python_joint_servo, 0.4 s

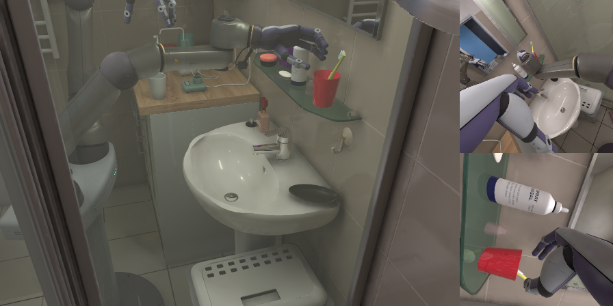R joints -27 45 62 -108 38 27, 771 -91 407, 69 -65 -31, 72 65 25, 50, tips 16 18 137, 25 84 138, 6 85 138, -15 85 134. L joints -67 9 71 -38 94 46, 318 44 474, 0 0 -100, -98 18 0, 106, tips 17 12 136, 28 -115 137, 6 -116 138, -18 -116 134. Camera 553 -1128 750, 0 85 -52, 100 0 1
right.servo_j([-0.466, 0.789, 1.075, -1.887, 0.656, 0.475])
right.gripper.move(0.050)
right.move_thumb(0.016, 0.018, 0.137)
right.move_index(0.025, 0.084, 0.138)
right.move_middle(0.006, 0.085, 0.138)
right.move_ring(-0.015, 0.085, 0.134)
left.servo_j([-1.175, 0.164, 1.242, -0.661, 1.632, 0.803])
left.gripper.move(0.106)
left.move_thumb(0.017, 0.012, 0.136)
left.move_index(0.028, -0.115, 0.137)
left.move_middle(0.006, -0.116, 0.138)
left.move_ring(-0.018, -0.116, 0.134)

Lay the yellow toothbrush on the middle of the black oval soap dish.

right.servo_j([-0.434, 0.801, 1.049, -1.889, 0.623, 0.467])
right.gripper.move(0.044)
right.move_thumb(0.017, 0.022, 0.137)
right.move_index(0.025, 0.081, 0.138)
right.move_middle(0.005, 0.079, 0.138)
right.move_ring(-0.014, 0.079, 0.134)
